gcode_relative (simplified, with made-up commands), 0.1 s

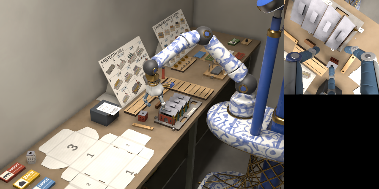R 441 253 101, -1 -27 -96, -6 96 -26, 74, tips 0 -44 146, 40 23 146, -39 22 146. Base. Camera -354 1691 1180, 45 -72 -53, -85 -52 -1

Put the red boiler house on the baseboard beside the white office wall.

G91 G1 X16.6 Y7.0 Z-6.8 A3.2 B-0.1 C1.2 S73.4
